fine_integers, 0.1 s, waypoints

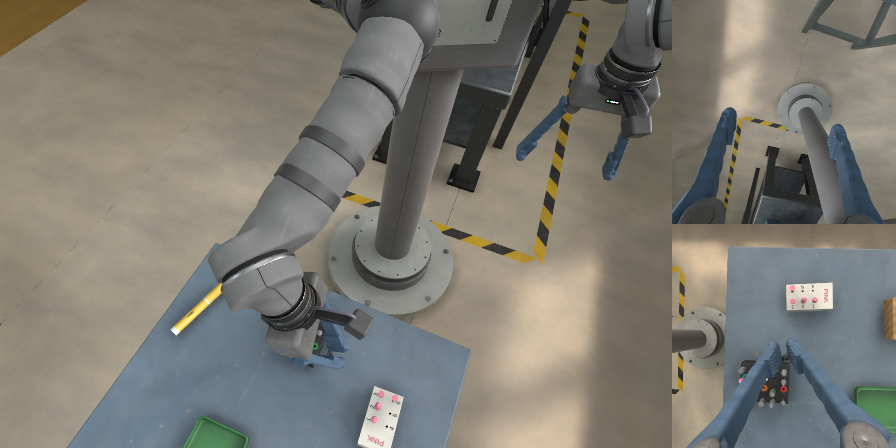R 678 -283 118, 10 33 -94, 96 -28 0, 8. L 416 120 230, 0 0 -100, -37 -93 0, 124. Camera 860 -294 734, -56 4 -83, 7 100 0
67759,-28298,11759,-23275,-17442,-4128,775,41585,12047,22987,30831,-5930,-4,12400

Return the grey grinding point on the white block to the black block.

63313,-31916,11379,-20205,-20412,-3495,587,41626,11971,22986,30840,-5933,-8,12400
